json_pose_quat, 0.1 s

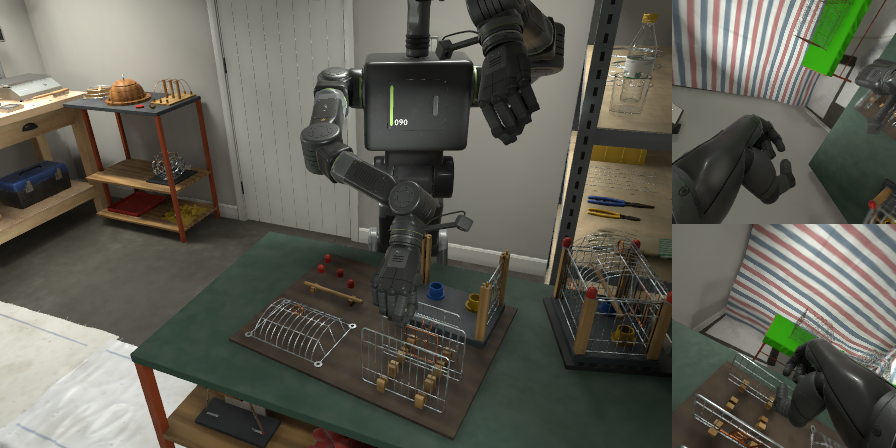R 695 -33 165, 17 7 -98, 92 -37 14, 4, tips 17 32 106, 18 60 108, 6 43 74, -10 40 66, -21 39 59. L 660 132 498, 15 48 -86, -89 45 10, 5, tips 17 -33 106, 18 -61 108, 7 -44 74, -10 -41 66, -22 -39 60. Base. Camera 1421 -65 757, -88 -11 -47, -10 99 -4
{"right": {"position": [0.695, -0.033, 0.165], "rotation": [0.020, 0.822, 0.562, 0.092], "gripper": 0.004, "thumb": [0.017, 0.032, 0.106], "index": [0.018, 0.060, 0.108], "middle": [0.006, 0.043, 0.074], "ring": [-0.010, 0.040, 0.066], "little": [-0.021, 0.039, 0.059]}, "left": {"position": [0.660, 0.132, 0.498], "rotation": [0.195, -0.492, 0.830, 0.177], "gripper": 0.005, "thumb": [0.017, -0.033, 0.106], "index": [0.018, -0.061, 0.108], "middle": [0.007, -0.044, 0.074], "ring": [-0.010, -0.041, 0.066], "little": [-0.022, -0.039, 0.060]}, "base": [0.000, 0.000, 0.000]}

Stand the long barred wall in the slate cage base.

{"right": {"position": [0.711, -0.037, 0.157], "rotation": [0.028, 0.841, 0.532, 0.099], "gripper": 0.003, "thumb": [0.017, 0.033, 0.106], "index": [0.018, 0.061, 0.108], "little": [-0.022, 0.039, 0.060]}, "left": {"ring": [-0.010, -0.040, 0.065], "little": [-0.021, -0.039, 0.060]}}
